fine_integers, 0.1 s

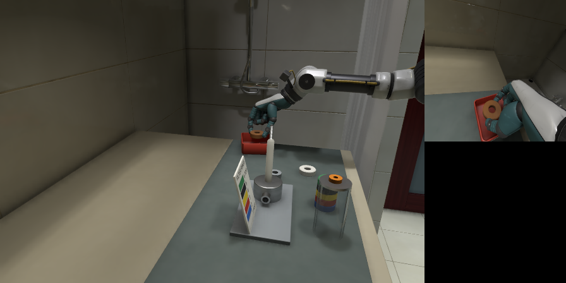R 555 -589 75, 31 30 -90, 70 -72 0, 24, tips 15 20 124, 15 73 125, 6 45 63, -10 43 56, -22 42 51. Base. Camera 718 346 410, -2 -93 -37, -100 2 -1
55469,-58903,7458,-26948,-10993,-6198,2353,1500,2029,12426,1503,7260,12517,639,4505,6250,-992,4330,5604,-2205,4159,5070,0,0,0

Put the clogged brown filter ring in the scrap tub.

55657,-59040,7416,-27053,-11032,-5941,868,1677,4450,11818,1822,4858,11820,640,4507,6242,-1012,4269,5585,-2175,4159,5062,-2,-2,-1
